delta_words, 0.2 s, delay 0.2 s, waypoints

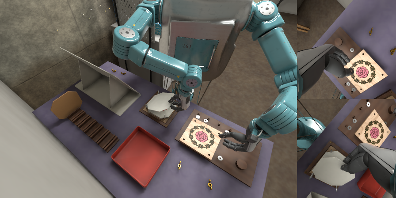R 100 572 446, -58 69 43, 49 72 -50, 0, tips 15 37 125, 21 51 126, 4 53 125. L 291 560 242, -58 68 44, -55 -73 41, 24, tips 15 -27 125, 21 -66 125, 4 -66 125. Base. Camera 656, -3 77 64, 100 3 0

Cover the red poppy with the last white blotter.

R right 2 down 31 near 1 tipaway 0t502510497i500499499m500497498 L right 0 tipaway 0 close 1t500500500i500500500m500500500 B500500500
